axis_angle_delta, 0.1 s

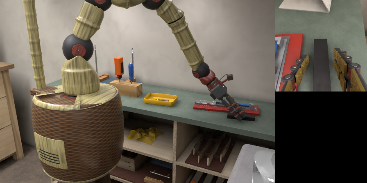R 461 -602 851, 14 -69 -71, -98 -20 1, 56. Base. Camera -848 -811 1398, 81 48 -33, 50 -86 -2

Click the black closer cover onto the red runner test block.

position: 0.1 0.0 0.0; rotation: 0.73 0.69 -0.04 0.1; gripper: 1.6
